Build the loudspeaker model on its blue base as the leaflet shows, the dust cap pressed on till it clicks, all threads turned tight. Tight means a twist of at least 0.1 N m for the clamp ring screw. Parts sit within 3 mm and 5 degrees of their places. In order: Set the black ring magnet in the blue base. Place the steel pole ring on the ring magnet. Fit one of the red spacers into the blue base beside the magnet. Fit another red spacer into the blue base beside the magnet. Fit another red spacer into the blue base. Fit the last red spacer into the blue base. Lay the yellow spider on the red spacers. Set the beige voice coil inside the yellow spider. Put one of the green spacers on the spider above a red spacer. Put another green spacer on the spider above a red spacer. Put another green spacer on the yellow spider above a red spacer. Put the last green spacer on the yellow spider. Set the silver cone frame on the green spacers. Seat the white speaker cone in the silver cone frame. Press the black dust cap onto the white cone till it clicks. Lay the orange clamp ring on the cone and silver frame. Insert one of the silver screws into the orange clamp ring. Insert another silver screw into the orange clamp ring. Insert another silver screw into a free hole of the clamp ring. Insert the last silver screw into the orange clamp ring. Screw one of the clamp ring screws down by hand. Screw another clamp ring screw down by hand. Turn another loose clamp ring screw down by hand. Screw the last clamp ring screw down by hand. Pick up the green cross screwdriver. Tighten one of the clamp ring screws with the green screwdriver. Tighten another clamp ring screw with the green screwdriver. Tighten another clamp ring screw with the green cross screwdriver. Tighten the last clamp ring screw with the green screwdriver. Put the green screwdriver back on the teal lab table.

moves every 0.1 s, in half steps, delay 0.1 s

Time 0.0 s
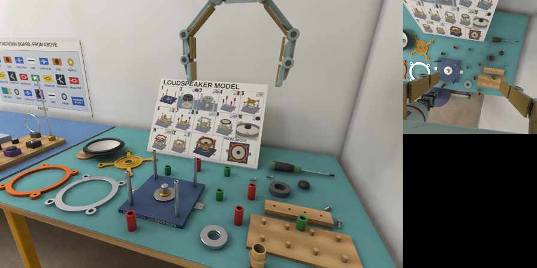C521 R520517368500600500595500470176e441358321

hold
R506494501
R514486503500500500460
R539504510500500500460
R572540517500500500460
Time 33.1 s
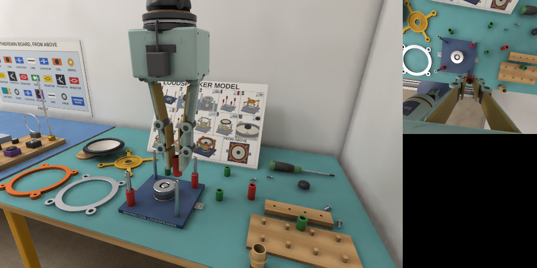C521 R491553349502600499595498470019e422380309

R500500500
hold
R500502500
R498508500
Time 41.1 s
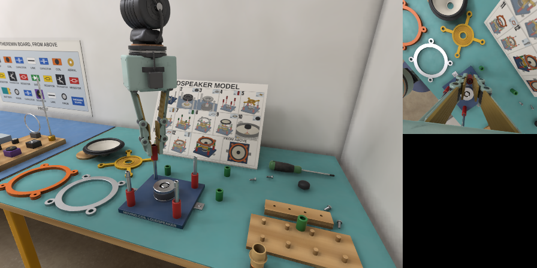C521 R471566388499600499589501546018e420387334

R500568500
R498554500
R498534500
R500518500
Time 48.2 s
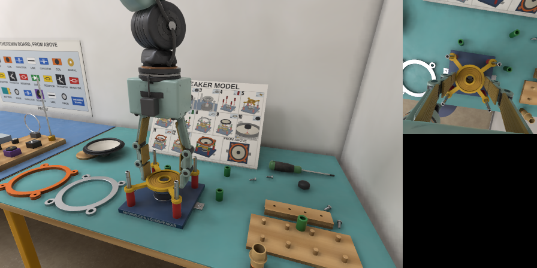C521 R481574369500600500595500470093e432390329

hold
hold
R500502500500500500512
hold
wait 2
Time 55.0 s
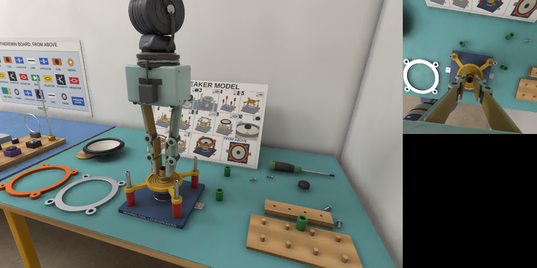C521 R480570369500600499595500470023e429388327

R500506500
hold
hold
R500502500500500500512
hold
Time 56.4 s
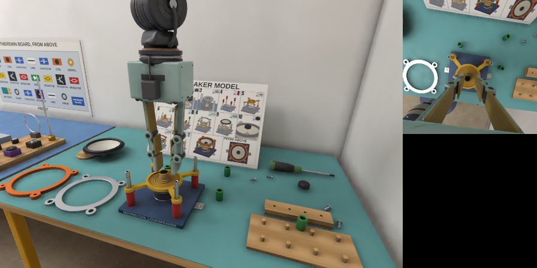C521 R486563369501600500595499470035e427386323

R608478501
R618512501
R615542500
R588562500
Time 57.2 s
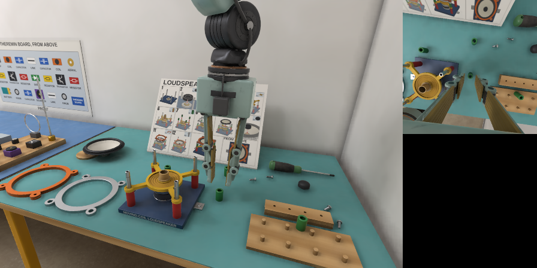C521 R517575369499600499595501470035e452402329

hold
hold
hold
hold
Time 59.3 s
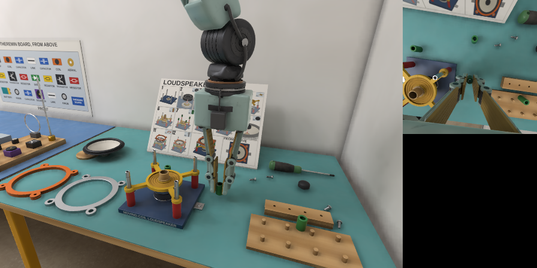C521 R517578369501600500596499471018e452402329

R451390530
R432426541
R430464542
R450498532
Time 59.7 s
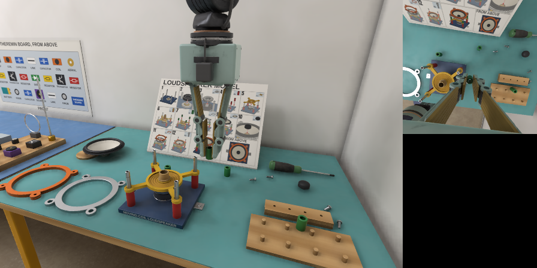C521 R505555375502600500595498470018e433389325

R474510517
R492512507
R498506502
hold
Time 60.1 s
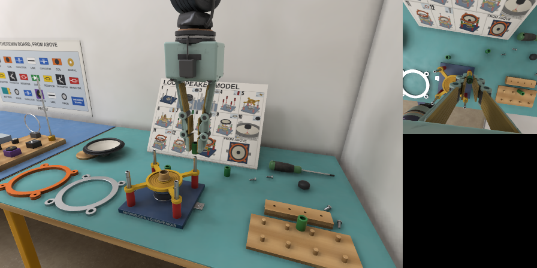C521 R500556379500600500596500471018e433390327

hold
R500508500
R500520500
R500538500
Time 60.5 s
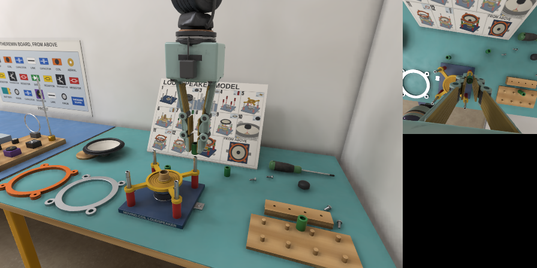C521 R500557379500600500596500471018e434390328

R500550500
R500552500
R500542500
R500526500
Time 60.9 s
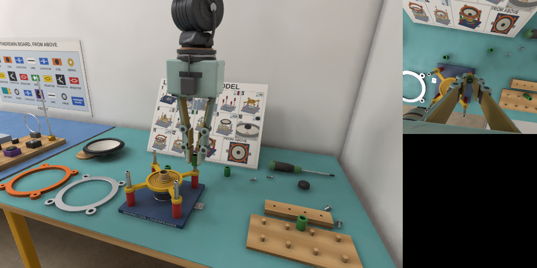C521 R500566379500600500596500471018e438394331

R500514500
hold
hold
R500502500500500500512
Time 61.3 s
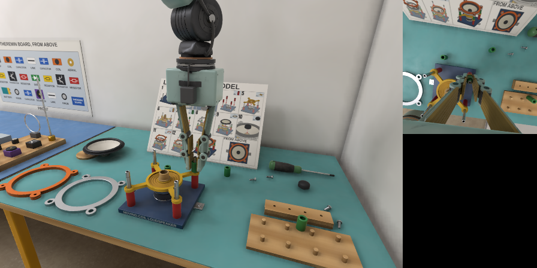C521 R500570379500600500596500471018e439395332

hold
hold
hold
hold
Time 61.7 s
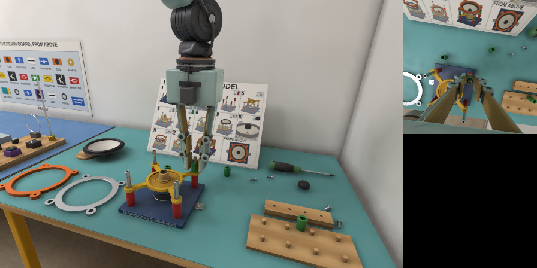C521 R500570379500600500596500471030e439395332

hold
R500498500
R500488500
R502472502
R505446505
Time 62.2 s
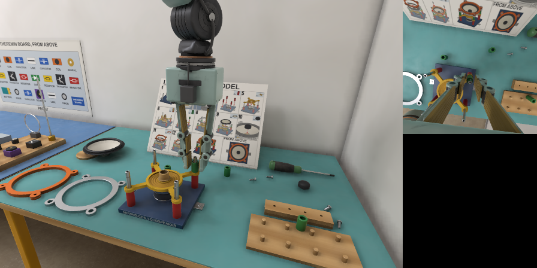C521 R500568379500600500596500471030e439395332

R514430511500500500506
R533452527
R556494545
R577548561
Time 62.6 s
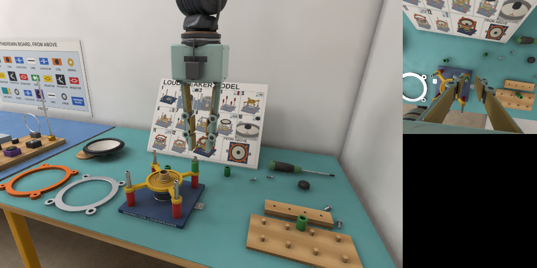C521 R507558384501600500596500471036e437394331

R586576567
R580586564
R563570550
R540542533
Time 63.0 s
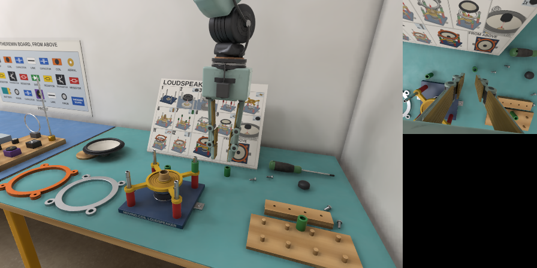C521 R521571396498600498596501471036e451408341

R519524516
R505506505
hold
hold
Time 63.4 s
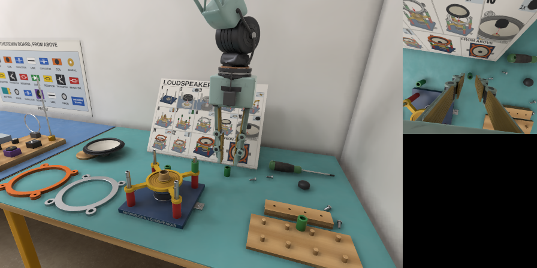C521 R525576399499600499596500471036e455414345

hold
R502512500
R500524500
R500540500
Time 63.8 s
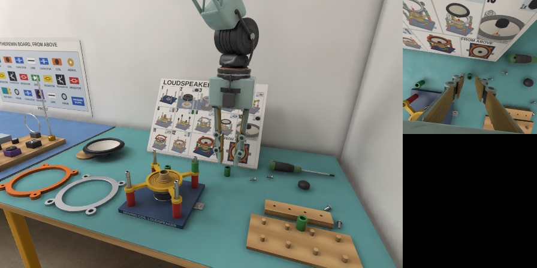C521 R525577399500600500596500471036e455413345

R500544500
R500536500
R500520500500502500476
R500506500
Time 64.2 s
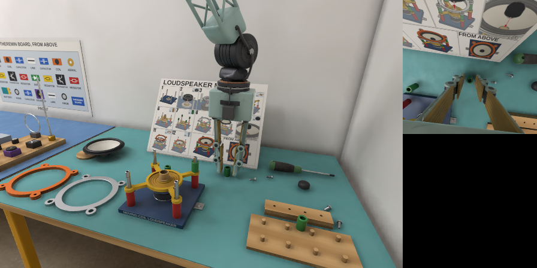C521 R525585399500600500596500470036e459418348

hold
hold
hold
hold
R500498500
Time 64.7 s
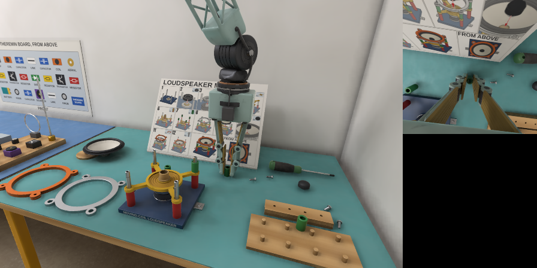C521 R525586399500600500595500470019e459418348

R496490499500498500504
R490474498
R469440493500496500500
R443408490500492500500
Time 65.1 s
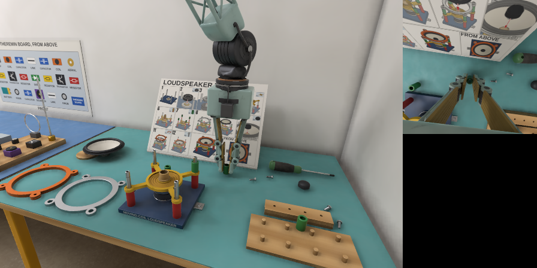C521 R524582399500600500596500471019e457416347

R414388484500488500500
R394390480498486502500
R382414477497484505500
R378444476497484505500
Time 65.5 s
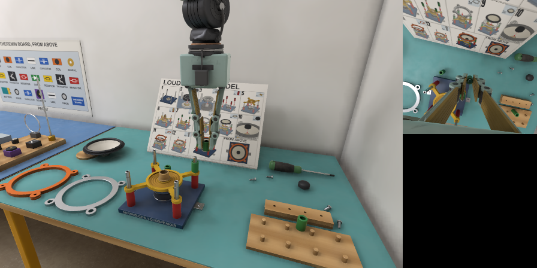C521 R505559395503600502598497480019e439398338

R380474477496484507500
R380490477496484507500
R398502480497486505500
R422506483497488505500
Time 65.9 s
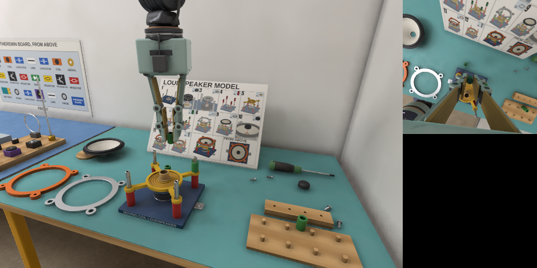C521 R480554390503600501600498491019e421386331

R453510490
R478514495499496506500
R494510499
hold
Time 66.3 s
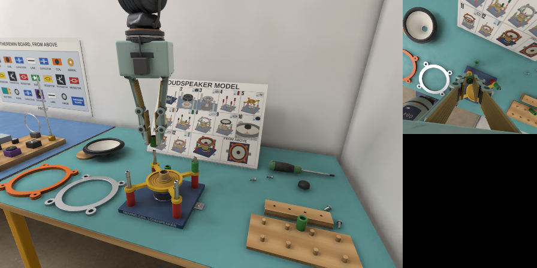C521 R471556388501600500600499496019e416383330

R500502500
hold
hold
hold
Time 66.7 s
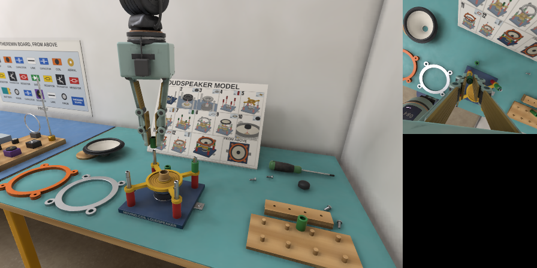C521 R471556388500600500600500496019e417384330

R500506502
R500518502
R500536500
R498550500
R500550500
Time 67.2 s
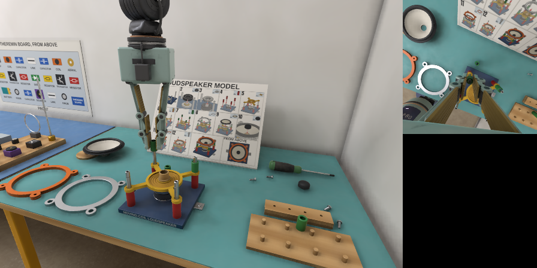C521 R471560388500600500600500496019e418386333

R500542500
R500526500
R500514500
hold
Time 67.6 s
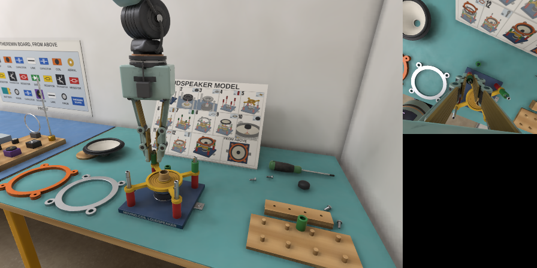C521 R471569388500600500600500496019e423390337

hold
hold
R500500500500500500512
hold
hold
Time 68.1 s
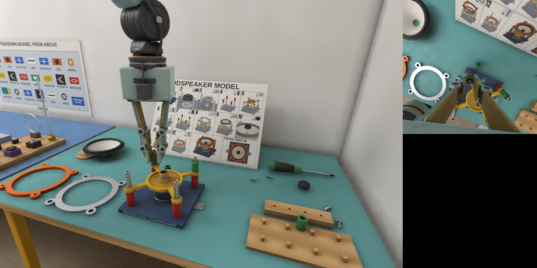C521 R471570388500600500600500496019e423390337

hold
hold
hold
R500492500
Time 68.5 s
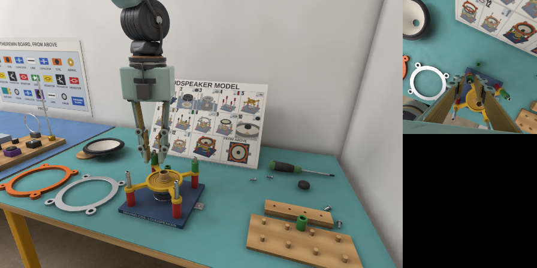C521 R471570388500600500600500496031e423390337

R500478500500502500500
R503458507500510500505
R511442517500522500500
R520464531500538500500
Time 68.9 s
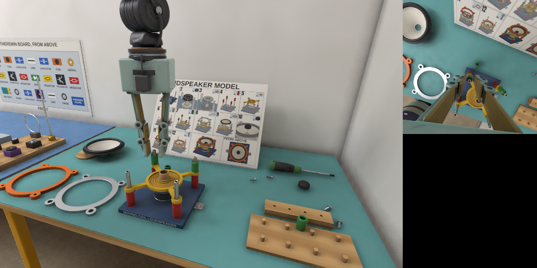C521 R471563389500600500600500491032e421388335

R528518543500556502500
R531568547500558502500
R525580538500548500500
R513562523500530498500
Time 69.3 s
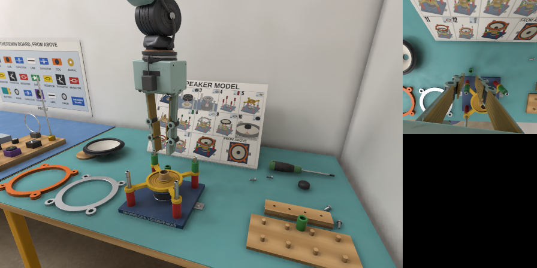C521 R477570398499600499588500452036e427394344

R508540512502514498500
R502518502
hold
hold
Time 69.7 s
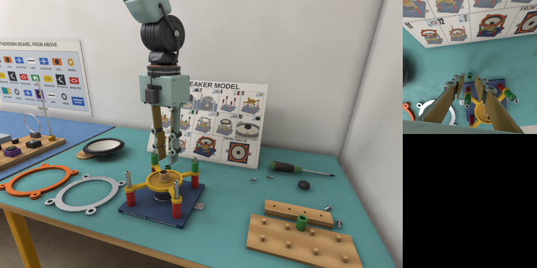C521 R478576400500600500584500446036e430398347

R500500500500500498500
hold
hold
hold
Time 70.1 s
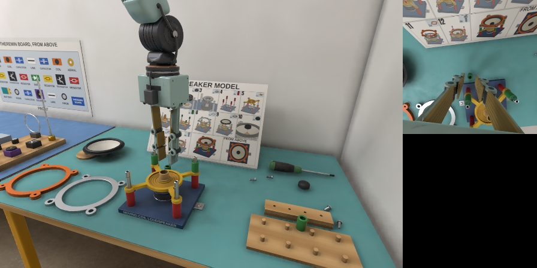C521 R478576400500600500584500446036e429397347

R500512498
R500524498
R502540500
R500544500
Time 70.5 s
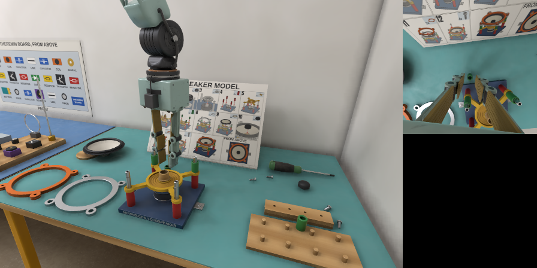C521 R478579400500600500584500446036e430399348

R500534500
R500518500500500500476
R500506500
hold
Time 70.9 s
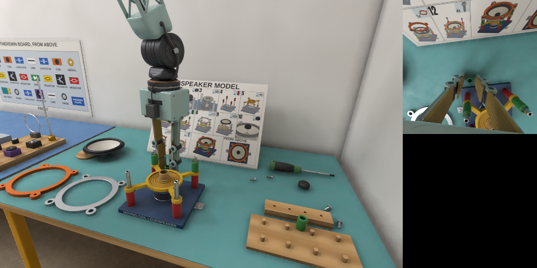C521 R478586400500600500584500446033e434403352

hold
hold
hold
R500498500
R500486500
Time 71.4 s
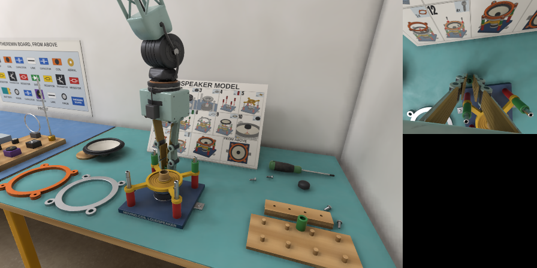C521 R478586400500600500584500446018e434403352

R500468500
R498432498
R497400493
R489382475
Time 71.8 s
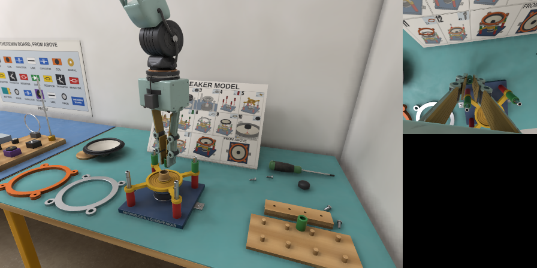C521 R478575399501600500584500446018e430398348

R481388453
R468422422
R455458394
R450486381
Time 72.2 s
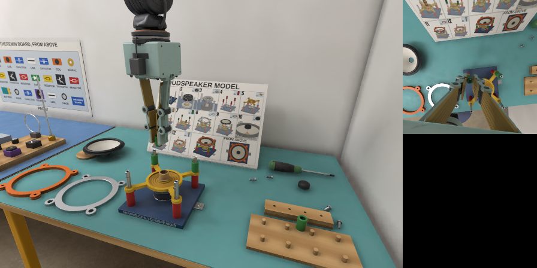C521 R471555384501600501584500446018e415382327

R448496379
R455502394
R465504417
R478508450
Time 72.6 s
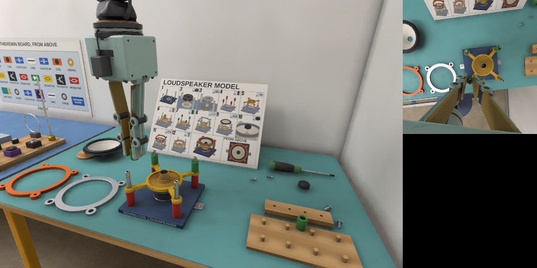C521 R462554362501600502584500446018e408375313

R490514478
R497512493
hold
hold
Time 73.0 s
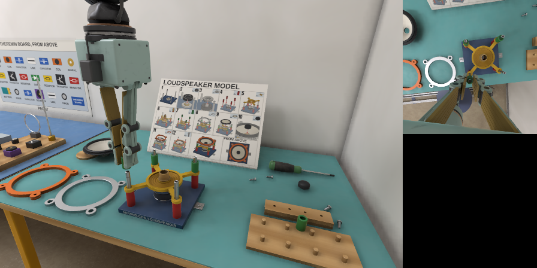C521 R461556359500600500584500446018e409376313

hold
R500508498
R500520498
R500538500
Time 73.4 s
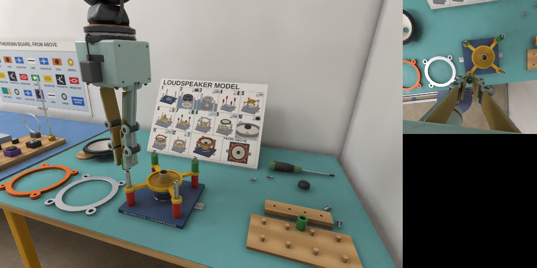C521 R461558358500600500584500446018e410377314

R500550502
R500552500
R500542500
R500526498
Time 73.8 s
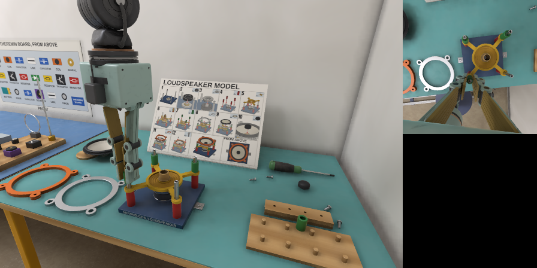C521 R461567359500600500584500446018e416380320

R500512500
hold
R500502500
hold
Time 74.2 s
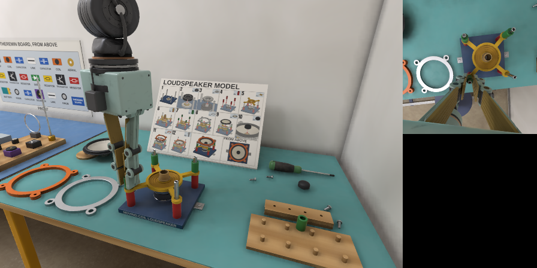C521 R461570359500600500584500446018e418381322

hold
R500502500502500500512
hold
R500502500500500500500
hold
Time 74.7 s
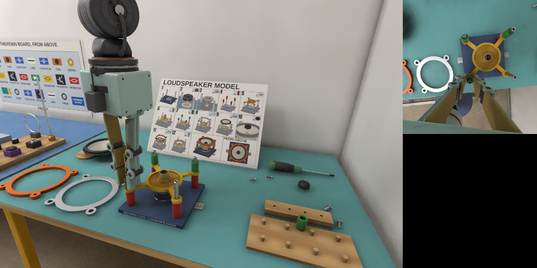C521 R461570358500600500584500446030e418381321

hold
hold
R500492500
R500478500
R506452499
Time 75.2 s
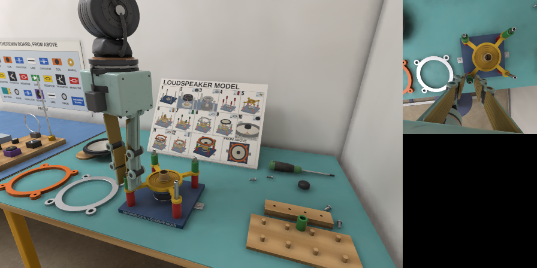C521 R461569358500600500584500446030e417381320

R517426497500502500500
R543426491500504500506
R579454486500506500500
R608482482500508502500
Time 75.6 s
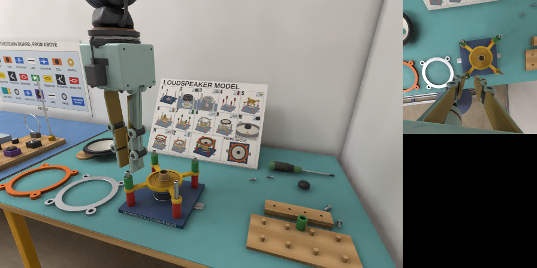C521 R467555357501600501583500445030e413377312

R625496478498510502500
R634500475498510500500
R636504476498510498500
R636502474499510496500
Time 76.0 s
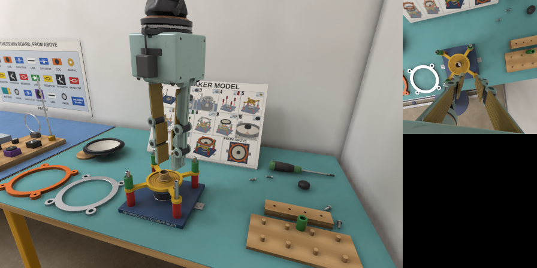C521 R490554354498600501580502440036e425381312

R636504476497510493500
R636514474497510493500
R636534476499510496500
R636562474499510496500
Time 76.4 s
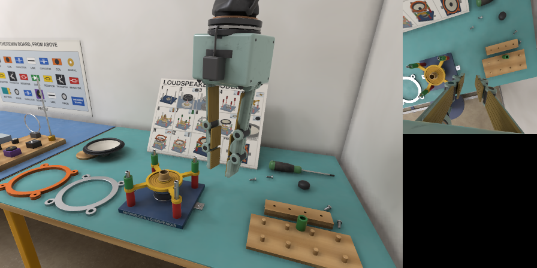C521 R523555348498600500575502434036e448393311

R636584476499510494500
R626584476500510492500
R613564479500510492500
R585536483
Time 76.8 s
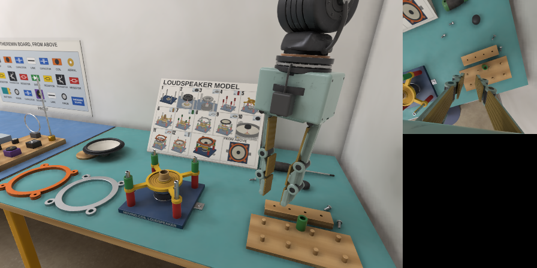C521 R547569344497600500570503429036e466407312

R551516490500504492500
R522506494
R506500499499500494500
R502502500
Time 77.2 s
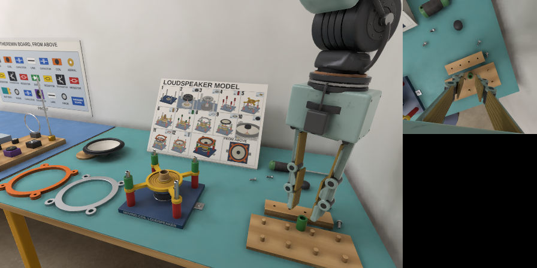C521 R560574342498600500568502426036e474414312

hold
hold
R500510502
R500520502
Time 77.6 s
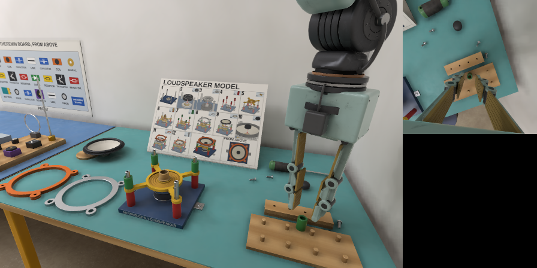C521 R560574342500600500568500427036e474414312

R502534500
R500538500
R500530500
R500516500500500498476
